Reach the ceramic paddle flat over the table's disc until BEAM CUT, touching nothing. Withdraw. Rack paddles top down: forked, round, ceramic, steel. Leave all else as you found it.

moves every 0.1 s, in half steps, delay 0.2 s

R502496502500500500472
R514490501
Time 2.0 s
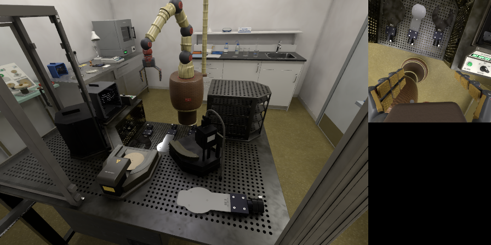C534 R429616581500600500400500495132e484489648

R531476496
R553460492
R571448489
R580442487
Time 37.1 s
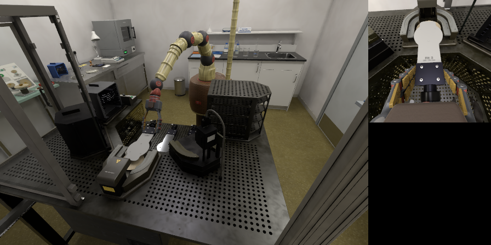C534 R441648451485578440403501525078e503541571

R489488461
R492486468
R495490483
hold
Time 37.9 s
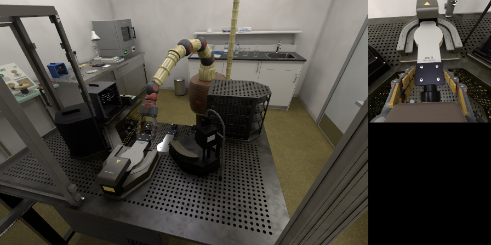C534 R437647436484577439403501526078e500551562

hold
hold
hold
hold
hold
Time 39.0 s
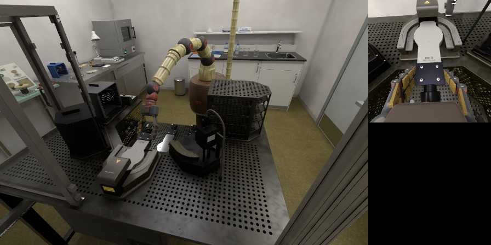C534 R438648439484577438403501526078e500549563

R522494594
R522498594
R523496592
R523496592
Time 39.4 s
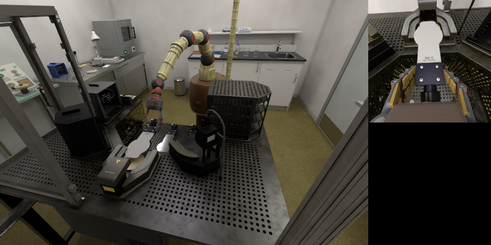C534 R443647458484577438403500526078e504539574

R522496594
R522494594
R524494586500498500500
R524494576500496500500
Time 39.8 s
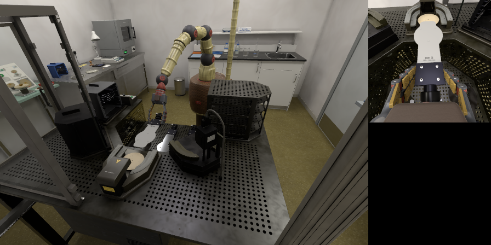C534 R449647477484577438403500526078e510532588

R525496560500490500500
R528498546500482500500e504502523
R534498547498472500500e499500524
R540498555498466500500
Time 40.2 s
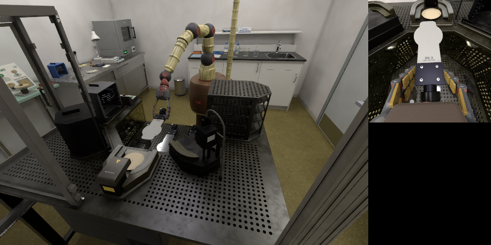C534 R454647491487577437402500520078e515530600

R540498559498464500500
R535492552498462500500
R526492544500462500500
R516490532500462500500
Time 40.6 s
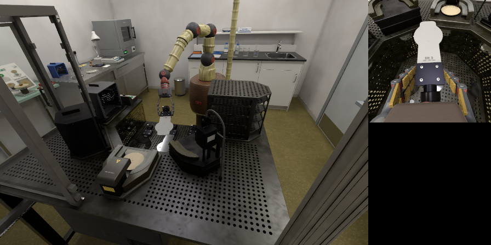C534 R461648501501576436400500499078e516529607

R503486517502462500500
R491480504502462500500
R483474493502464500500
R484472487500464500500
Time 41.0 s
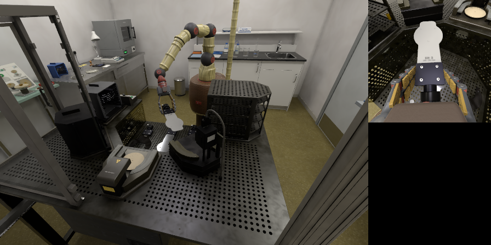C534 R465646507521578440406500466078e512530608

R487470485500462500500
R491470486500462500500
R493472484498464500500
R495472485498464500500
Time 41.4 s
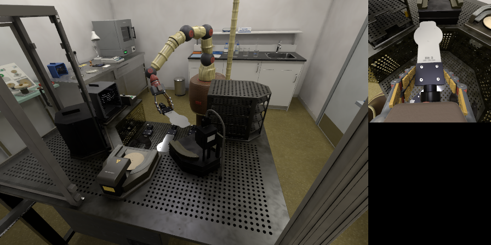C534 R462641504537579451420501440078e504533602

R497470485498464500500
R499470484498464500500
R501472484498464500500
R501472486498464500500
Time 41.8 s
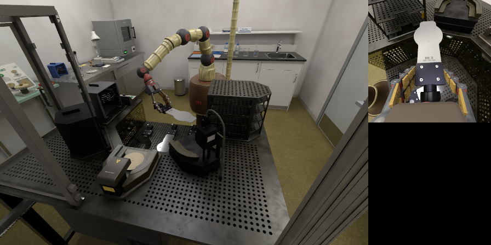C534 R460636501550579464440501420078e497538594

R501472486498466500500
R504474489498472498500
R514480491498480498500
R524484490496486497500
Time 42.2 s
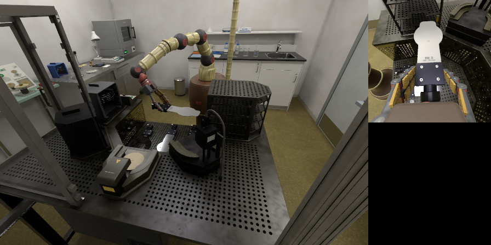C534 R460632497557579478464501407078e492544586

R534488490498492500500
R536488491
R525490495500500498500
hold
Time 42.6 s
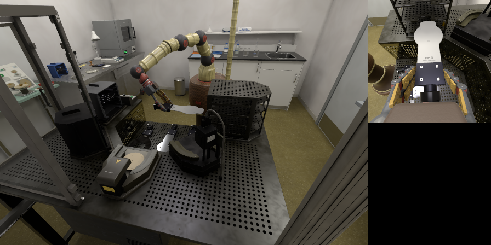C534 R465630494559579483472500404078e492546582

hold
R497494504
R501494504498500498500
hold
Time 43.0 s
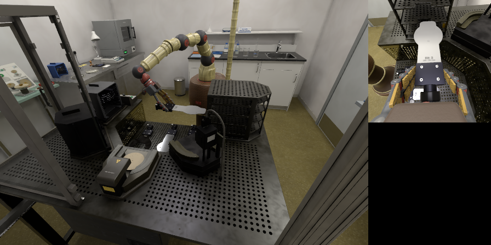C534 R467630493560579483472501404078e494545581

hold
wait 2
R499492504
hold
hold
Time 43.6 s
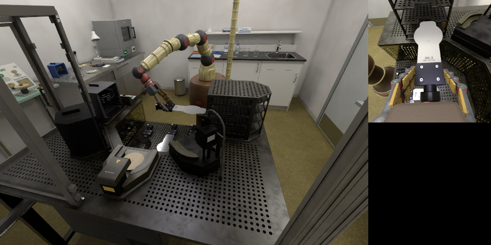C534 R468630493560578483472501404078e494545581

hold
hold
hold
R502494502
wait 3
R524490505500498498500
R548488505501498496500
R571486500
